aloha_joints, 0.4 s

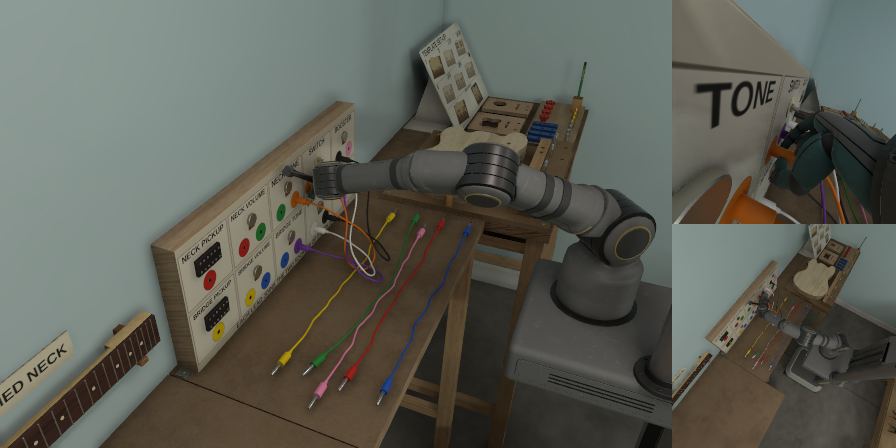R joints -39 58 -49 73 -27 43 131, 667 -61 158, 56 -23 -80, -2 -96 26, 5, tips 11 26 90, 15 49 93, 5 38 53. Torso joints 588. Base. Camera 114 960 797, 37 -76 -53, -90 -43 -2
[-0.673, 1.021, -0.863, 1.272, -0.469, 0.752, 2.285, 0.06, 0.011, 0.026, 0.090, 0.015, 0.049, 0.093, 0.005, 0.038, 0.053, 0.588, 0.000, 0.000, 0.000]

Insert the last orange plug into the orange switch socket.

[-0.715, 0.956, -0.882, 1.321, -0.481, 0.767, 2.264, 0.22, 0.012, 0.016, 0.090, 0.014, 0.061, 0.091, 0.005, 0.037, 0.059, 0.588, 0.000, 0.000, 0.000]
